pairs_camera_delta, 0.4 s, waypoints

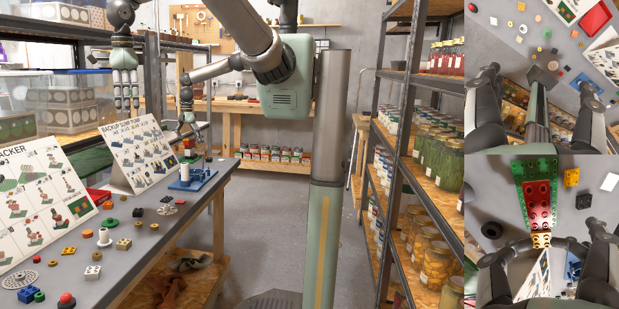R -237 -79 1824, 0 99 13, 95 4 -30, 25, tips 0 -22 129, 23 77 145, 0 21 130, -23 78 145. L -304 -156 1002, -1 97 26, -30 -25 92, 126, tips 0 76 145, 23 -74 147, 0 -74 147, -23 -74 147. Base. Camera 502, 1 -97 -25

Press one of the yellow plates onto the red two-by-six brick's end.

R: position x=+0 y=-3 z=-1 grip=-15 thumb thumb_x=+0 thumb_y=+9 thumb_z=-5 index index_x=+0 index_y=+0 index_z=+0 middle middle_x=+0 middle_y=-14 middle_z=-6 ring ring_x=+0 ring_y=+0 ring_z=+0 | L: position x=+0 y=+0 z=+0 | base forward=+0 left=+0 turn_left=+0.0
